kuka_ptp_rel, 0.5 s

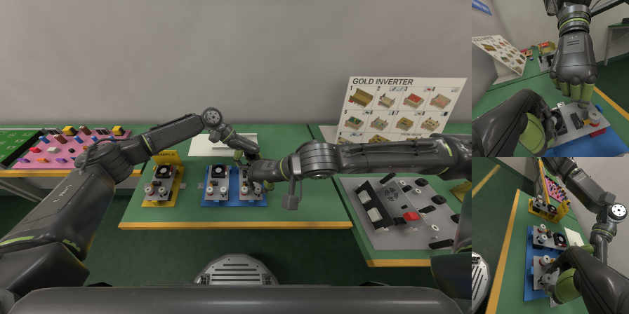R joints 93 51 -104 136 62 -48 35, 340 -70 55, 1 0 -100, 50 87 0, 6, tips 12 31 124, 16 61 125, 7 44 65, -10 41 58, -21 40 52. L joints 71 20 -78 79 115 -65 -33, 421 -52 41, -40 -14 -90, -6 99 -13, 0, tips 17 -38 105, 19 -56 108, 6 -44 74, -10 -40 66, -21 -39 60. Torso joints 342. Base. Head 0 50. Camera 98 -1 502, 64 0 -77, 0 -100 0

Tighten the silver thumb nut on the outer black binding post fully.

R: PTP_REL {A1 -0.57, A2 0.17, A3 0.35, A4 0.45, A5 -1.55, A6 -0.62, A7 2.14}
R: GRIP(0.0)
R: SET_thumb({thumb_x 0.2, thumb_y -4.1, thumb_z 1.3})
R: SET_index({index_x -0.7, index_y 4.3, index_z 1.9})
R: SET_middle({middle_x 0.0, middle_y 0.5, middle_z -1.0})
R: SET_ring({ring_x -0.6, ring_y 2.1, ring_z -1.5})
R: SET_little({little_x -0.6, little_y 1.7, little_z -1.7})
L: GRIP(0.8)
